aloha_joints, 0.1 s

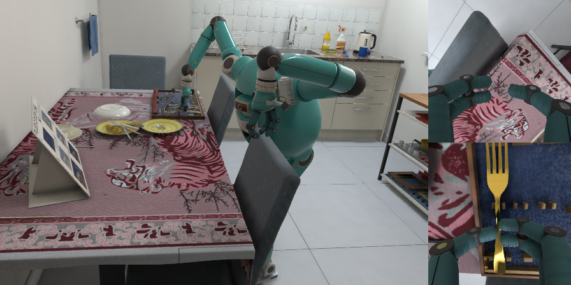R joints 58 135 -91 129 -74 27 -73, 219 -518 37, 8 4 -100, -31 -95 -6, 1, tips 0 -11 129, 12 7 130, -12 8 130. L joints 108 113 -69 99 -71 102 34, 401 498 288, 0 0 -100, 94 34 0, 21, tips 0 20 130, 12 -18 130, -12 -18 130. Torso joints 400. Base. Camera 1019 1343 690, -44 -81 -38, -89 45 6
[1.889, 1.978, -1.205, 1.727, -1.238, 1.786, 0.597, 0.17, 0.000, 0.020, 0.130, 0.012, -0.018, 0.130, -0.012, -0.018, 0.130, 1.020, 2.360, -1.584, 2.251, -1.298, 0.479, -1.267, 0.01, 0.000, -0.011, 0.129, 0.012, 0.007, 0.130, -0.012, 0.008, 0.130, 0.400, 0.000, 0.000, 0.000]

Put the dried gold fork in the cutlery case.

[1.889, 1.978, -1.205, 1.726, -1.238, 1.785, 0.595, 0.17, 0.000, 0.021, 0.130, 0.012, -0.018, 0.130, -0.012, -0.018, 0.130, 1.002, 2.328, -1.598, 2.240, -1.323, 0.443, -1.249, 0.00, 0.000, -0.008, 0.128, 0.012, 0.005, 0.129, -0.012, 0.006, 0.129, 0.400, 0.000, 0.000, 0.000]
